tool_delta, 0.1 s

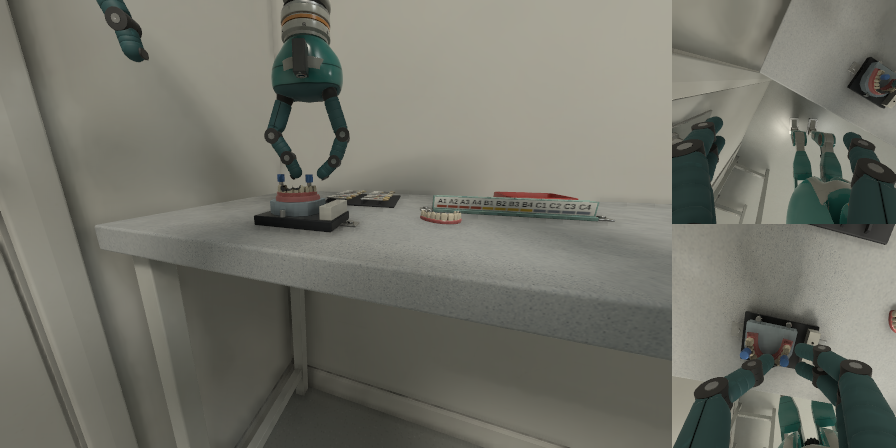R -37 0 322, 0 100 0, 100 0 -8, 22, tips 0 -19 145, 12 20 147, -12 20 147. L -267 -115 239, 0 100 0, 99 0 10, 126, tips 0 75 145, 12 -74 147, -12 -74 147. Base. Camera 78, 0 24 97, 100 0 0

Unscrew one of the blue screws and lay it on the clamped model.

R500500506500500503491t500505500i500495500m500495500 B500500500
